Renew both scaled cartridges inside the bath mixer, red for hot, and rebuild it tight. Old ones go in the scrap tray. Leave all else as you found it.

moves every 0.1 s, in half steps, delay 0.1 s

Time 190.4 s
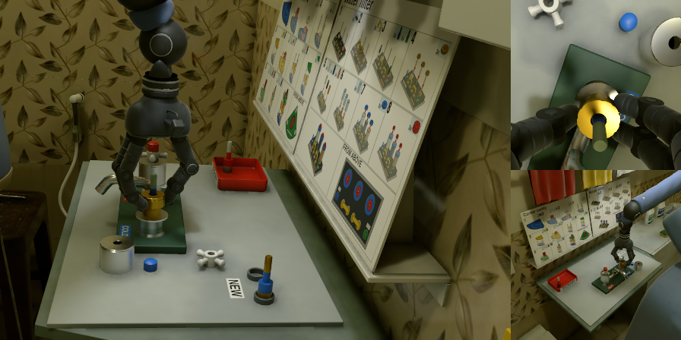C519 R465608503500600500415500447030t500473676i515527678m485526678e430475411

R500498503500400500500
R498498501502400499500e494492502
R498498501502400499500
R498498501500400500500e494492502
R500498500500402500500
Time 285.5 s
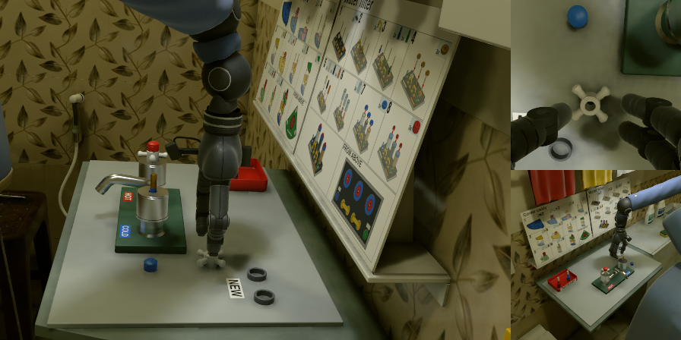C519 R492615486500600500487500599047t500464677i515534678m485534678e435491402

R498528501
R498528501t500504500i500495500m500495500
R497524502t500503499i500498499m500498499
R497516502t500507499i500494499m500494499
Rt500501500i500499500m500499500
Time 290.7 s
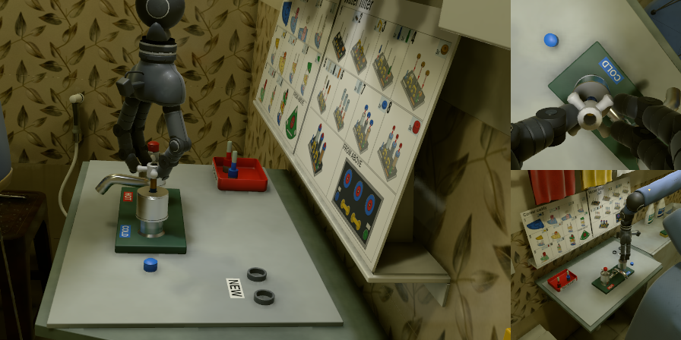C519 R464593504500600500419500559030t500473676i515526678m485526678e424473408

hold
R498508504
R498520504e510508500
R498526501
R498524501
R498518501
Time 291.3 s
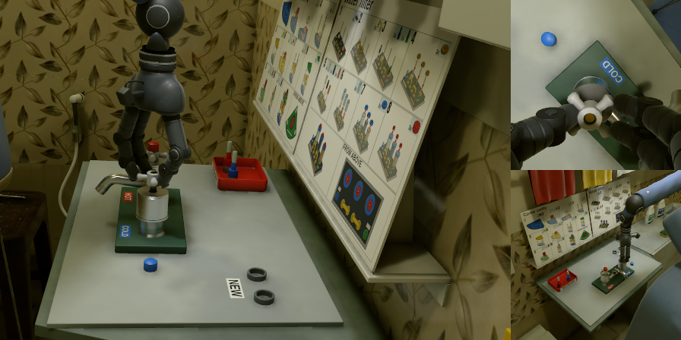C519 R464598504500600500419500559030t500473676i515526678m485526678e426474408

R498512501
R497506502
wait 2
Rt500510497i500492498m500492498
Rt500503499i500497499m500497499
Rt500499500i500501500m500501500
Rt500498500i500502500m500502500
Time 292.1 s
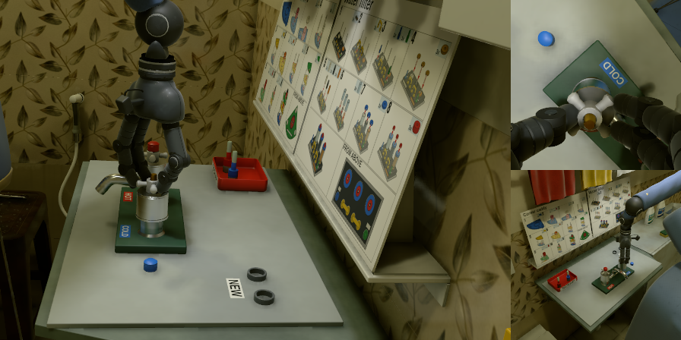C519 R464600504500600500419500559030t500473676i515526678m485526678e428476408

Rt500497500i500504500m500503500
Rt500496500i500504500m500504500
Rt500495500i500505500m500505500
Rt500497500i500503500
R500496503
hold
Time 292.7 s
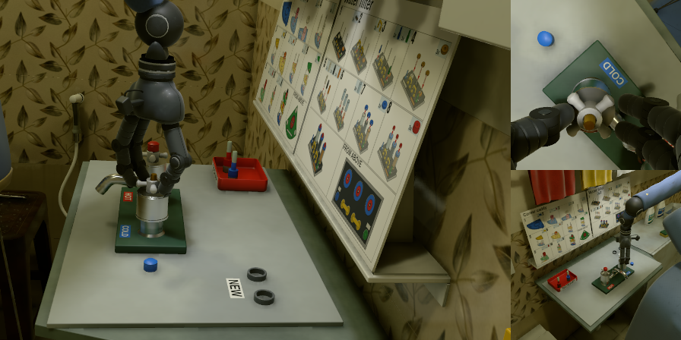C519 R464601504500600500419500559043t500466676i515532678m485532678e428476408

R498494501
R497480502
R497464502t500503500i500496500m500496500
R499454496500506500500t500504500i500495500m500495500
R502452486500516500500m500495500e466484485
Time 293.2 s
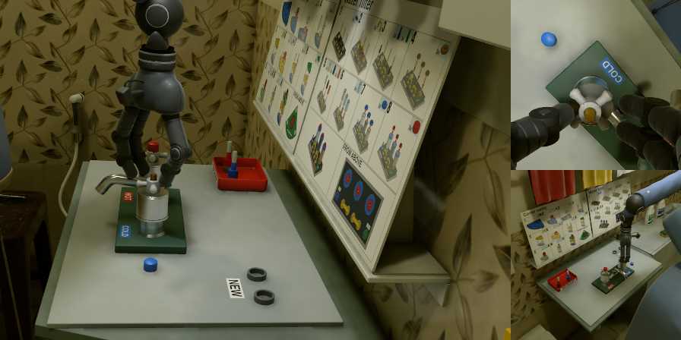C519 R464596504500600500419500559041t500467676i515531678m485531678e426475408

R506454468500524500500t500504500i500496500m500496500
R509462451500530500500t500501500i500499500m500499500
R512476439500534500500t500505499i500496499m500496499
R513492433498536501500t500501500i500499500m500499500e467518452
R511510434500536503500t500506499i500495499m500495499e474524455
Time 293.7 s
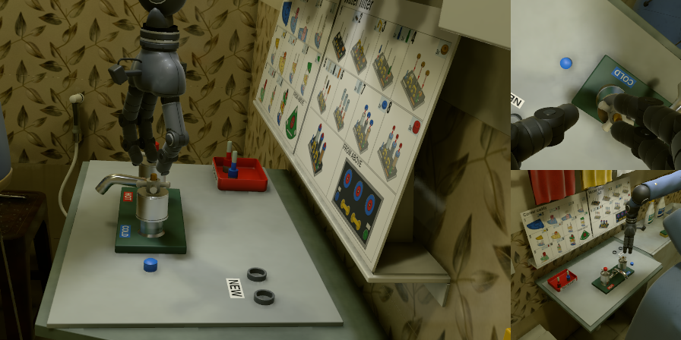C519 R466587492500600501436499577031t500473676i515526678m485526678e416474399

R510526440500536500500t500501500i500499500m500499500
R507542450500536500500t500506499i500495499m500495499
R506554461500534500500t500498501i500502501m500502501
R505564474500534500500e511542474
R502566483499534498500m500503501
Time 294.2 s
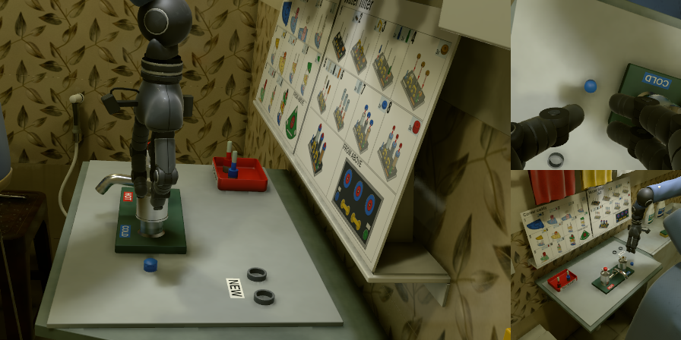C519 R469597477499600502465498594024t500476676i515523677m485523678e412483388

R500562493499530498500
R497558500500522500500
R498550501500512500500
R498540501
R497522502
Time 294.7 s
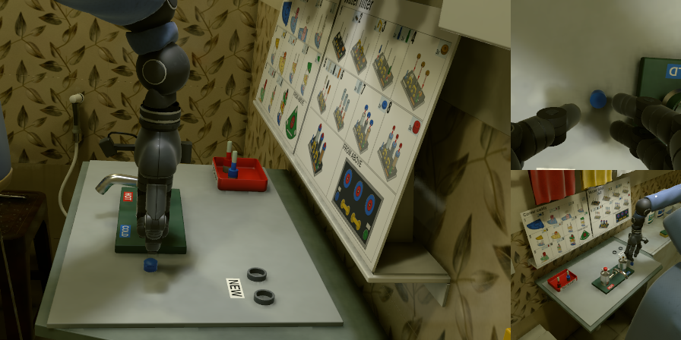C519 R469613475499600502485498599029t500473676i515525678m485525678e418492385

Re498502497
hold
hold
R500508503
R500522503
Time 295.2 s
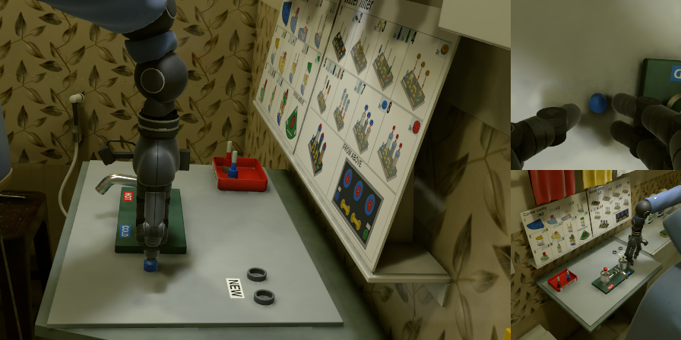C519 R469615475500600502485498599029t500473676i515525678m485525678e418493385

R498532501
R498534501t500504500i500496500m500496500
R498528501t500503499i500497499m500497499
R500516503t500512496i500490497m500490497
R498506504t500503499i500498499m500498499
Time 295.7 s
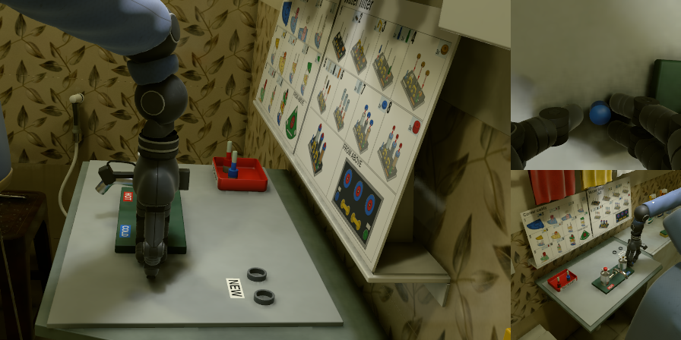C519 R469624475499600502485498599023t500476676i515522678m485523678e422498385

Rt500511497i500492498m500492498
R497500502t500513496i500490497m500490497
Rt500516494i500487496m500487496
Rt500520491i500484494m500485494
Rt500520490i500483493
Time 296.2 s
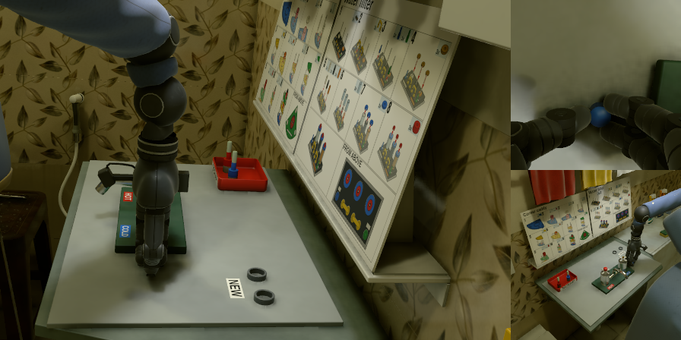C519 R469624475500600502485498599009t500484674i515516676m485515676e423498385

Rt500522490i500482493m500484494
hold
Ri500482493
hold
R500498503
R500486503
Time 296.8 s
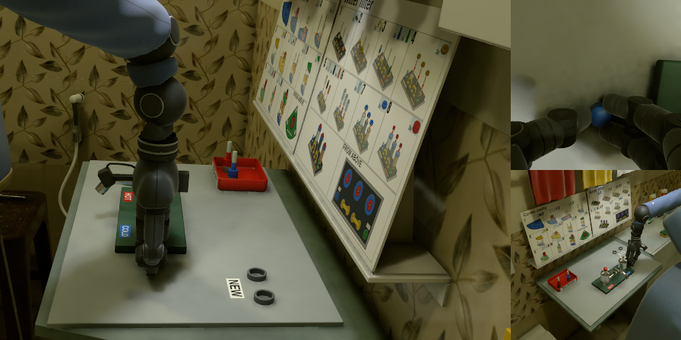C519 R469624475500600502485498599008t500485674i515516676m485514676e422498385

R500470503500498500500e486484498
R498446504500492500500e477470500
R499426508500486500500e472462503
R499410516500482500500e472456509
R499404526500480500500e476452518
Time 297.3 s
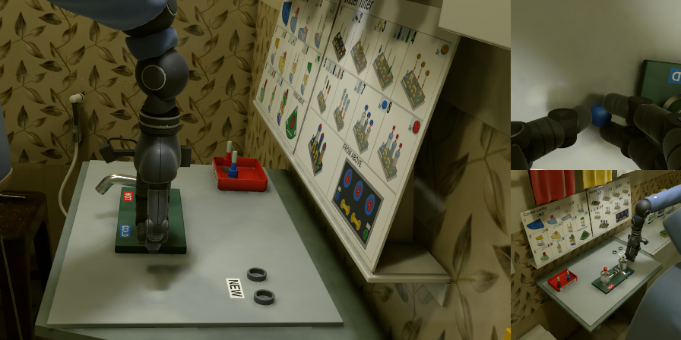C519 R469612476500600503478497597007t500485674i515516676m485515676e418492385

R500404540500478500500e485448531
R502414556498478501500
R501434569498478501500
R501452579500480500500
R499476583500480500500e533476555
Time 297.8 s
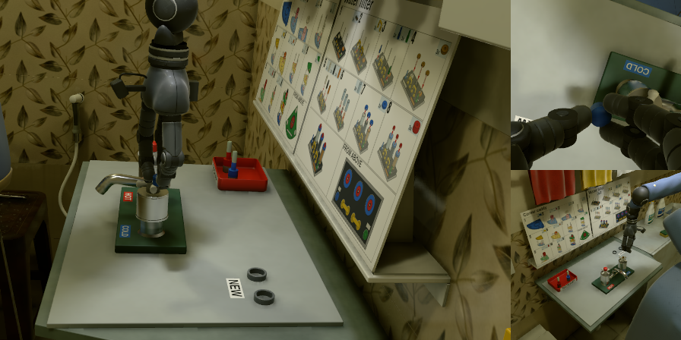C519 R470591489499600502459498591007t500485674i515516676m485515676e416478395

R500494577500482500500e538482554
R500506560501486502500e534496539
R499514538501492502500e527506520
R498510517502496499500
R498502507502498499500
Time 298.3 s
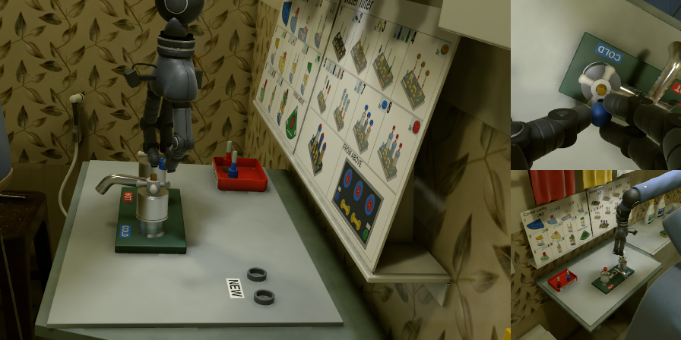C519 R470591505498600501448498585007t500485674i515516677m485515676e425474408

hold
hold
R492498496
R483498490t500520490i500481492m500483493
R479496488
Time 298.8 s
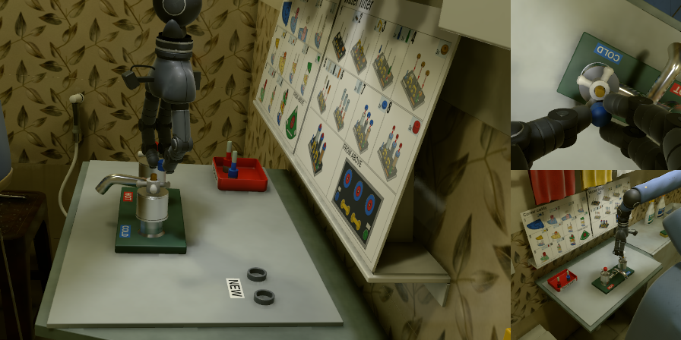C519 R469591504499600502447498585007t500485674i515516677m485515676e425474408

R481498492
R488500497
R494502499
R496504501
R497504502
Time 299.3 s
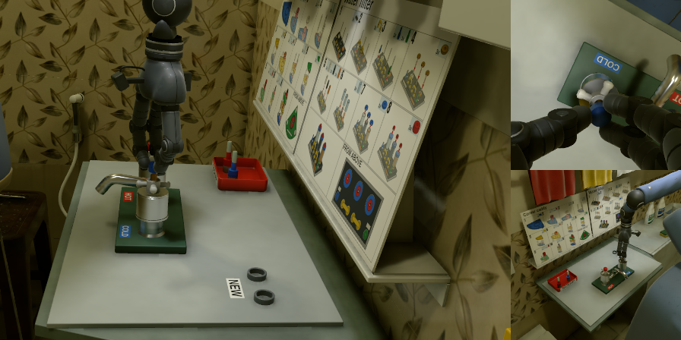C519 R466592502499600502447498585007t500485674i515516676m485515676e423475405

R498504501
R498504501
R498506501
R498504504
R500504503
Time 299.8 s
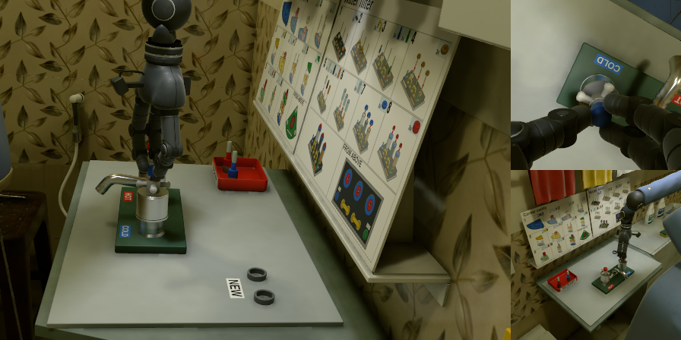C519 R466594502499600502447498585007t500485674i515516676m485515676e424476404

hold
R498498501
hold
Rt500523488i500478490m500481491
R500502503t500526486i500476489m500479490
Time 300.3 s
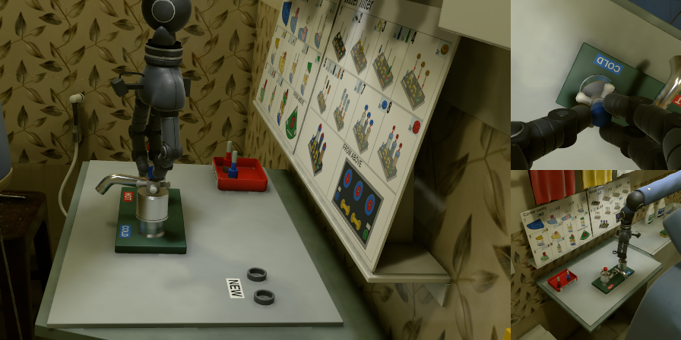C519 R466594502499600502447498585007t500485674i515516676m485515676e424476404

R500506503i500475489m500478490
R498510501
R498510501
R498510501t500526486
R498514501
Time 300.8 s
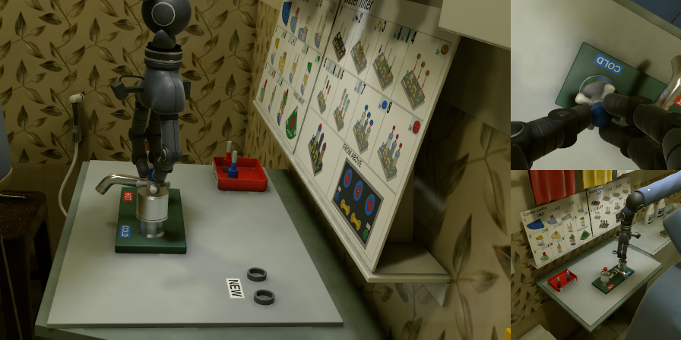C519 R466595502499600502447497585007t500486674i515516676m485514676e425477404

R498518501e506506501
R498520501t500527485i500477490
R500520503
hold
hold
R500498503
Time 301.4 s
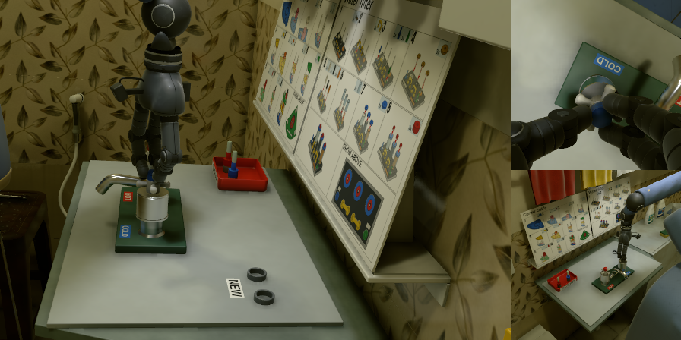C519 R466596502499600503447497585006t500486673i515516676m485514675e425477404

hold
hold
hold
hold
hold
R498498501500500500500
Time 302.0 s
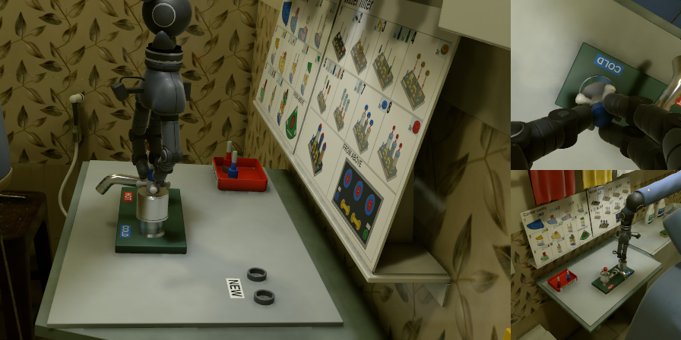C519 R466596502498600502447497585006t500486673i515516677m485514676e425477404

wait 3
Rt500516492i500485494m500487494
R498500504t500503499i500497499m500498499
Rt500499500i500501500m500501500
R498500501499500498500t500498500i500502500m500502500
Rt500497500i500503500m500503500
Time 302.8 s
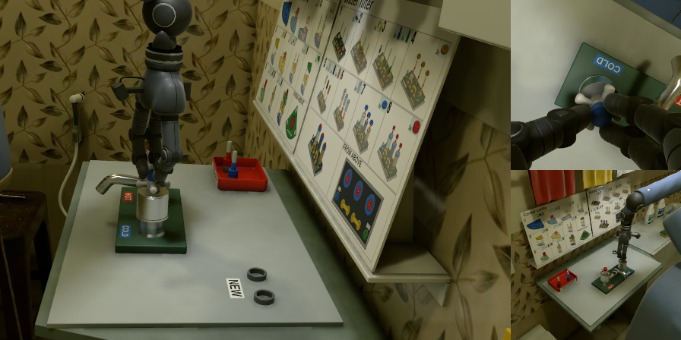C519 R466596502498600503447497585009t500484674i515517677m485515676e425477404

Rt500495500i500505500m500506500
Rt500492502i500506501m500509502
Rt500493502i500507501m500510502
R498498504t500494502i500504501m500506502
R498498504
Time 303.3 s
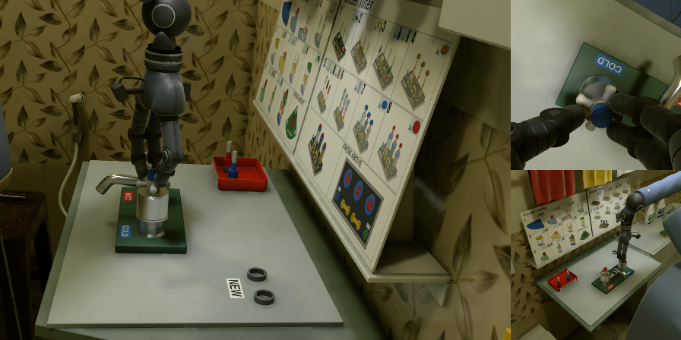C519 R466596502499600502447497585024t500477675i515524677m485524677e425477404

Rt500498501m500499500
Rm500499500
R497492502500502500500t500492501i500507500m500507500
R491480502499504498500t500485500i500514500m500515500
R483466500499510498500
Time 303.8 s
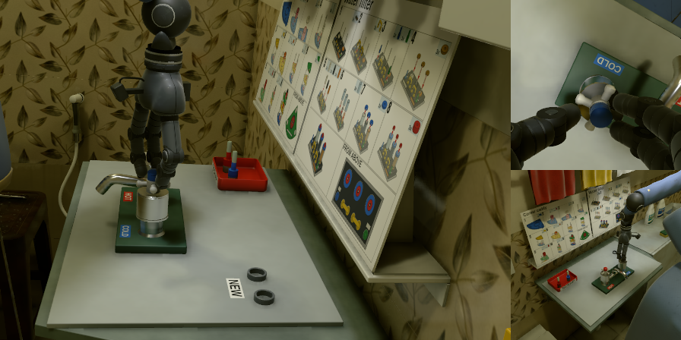C519 R466596502499600502448497585032t500472677i515527678m485526678e425477404

R471448501497518500500i500509500
R460432500497524500500e454470489
R450420500497530500500e442462486
R446416498497534500500e439464485
R449422498498532501500e445468486
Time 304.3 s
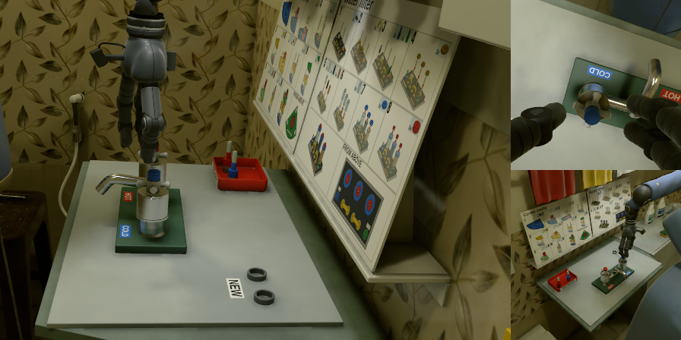C519 R458581501500600501463499593059t500459676i515540678m485540678e415470402

R459436498498526501500e454476489
R470452500498518501500
R480470503498512501500
R490486503
hold
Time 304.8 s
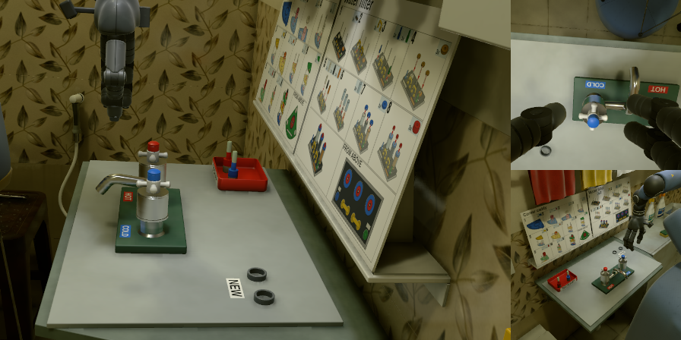C519 R448566500501600500484500599059t500458676i515540678m485541678e404463400

hold
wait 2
R497498502
R497500502
hold
hold
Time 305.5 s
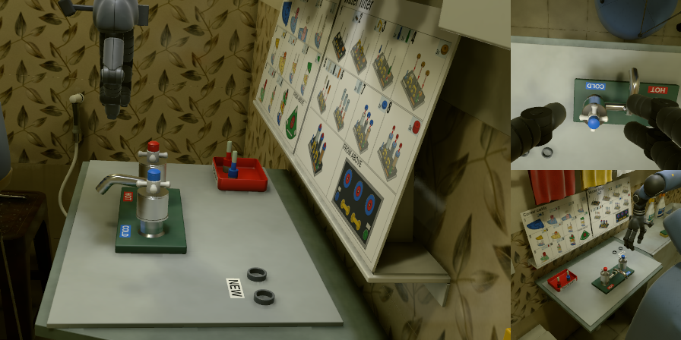C519 R447566500501600500485500599059t500458676i515540678m485541678e404463400

hold
hold
hold
hold
hold
